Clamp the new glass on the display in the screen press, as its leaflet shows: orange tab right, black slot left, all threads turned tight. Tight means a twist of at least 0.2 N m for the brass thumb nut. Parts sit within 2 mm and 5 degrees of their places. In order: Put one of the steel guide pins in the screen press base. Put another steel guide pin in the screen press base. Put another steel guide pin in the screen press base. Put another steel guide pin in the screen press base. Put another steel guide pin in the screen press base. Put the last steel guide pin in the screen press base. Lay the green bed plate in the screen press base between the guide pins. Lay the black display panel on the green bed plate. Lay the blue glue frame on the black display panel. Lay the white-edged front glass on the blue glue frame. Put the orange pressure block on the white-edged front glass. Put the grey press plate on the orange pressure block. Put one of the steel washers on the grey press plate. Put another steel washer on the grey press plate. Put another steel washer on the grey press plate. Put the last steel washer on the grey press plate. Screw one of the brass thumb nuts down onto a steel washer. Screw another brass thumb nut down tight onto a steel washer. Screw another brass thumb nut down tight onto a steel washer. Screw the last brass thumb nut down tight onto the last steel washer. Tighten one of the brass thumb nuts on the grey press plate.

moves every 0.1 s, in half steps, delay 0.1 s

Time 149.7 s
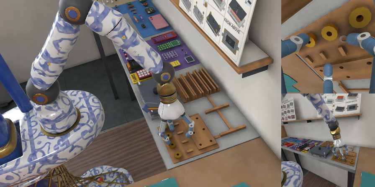C542 R494702416507597476571512569069t500457645i537521645m463521645e437580439

R509500467
R510500466
R510500463
R510500463
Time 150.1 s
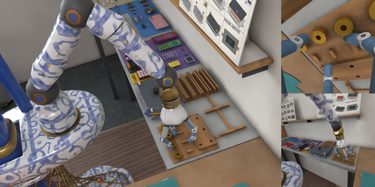C542 R496702410507597476571512569069t500457645i537521645m463521645e438581436

R510500466
R510500466
R510500463
R510500463
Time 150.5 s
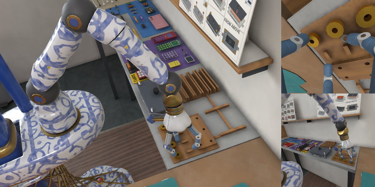C542 R498701402507597476571512569069t500457645i537521645m463521645e440582432

R509500464
R510500466
R510500466
R510502469
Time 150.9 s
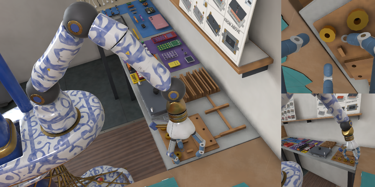C542 R500701395507597476571512569069t500457645i537521645m463521645e441584427

R507500471
R506500476
R505500483
R503500491
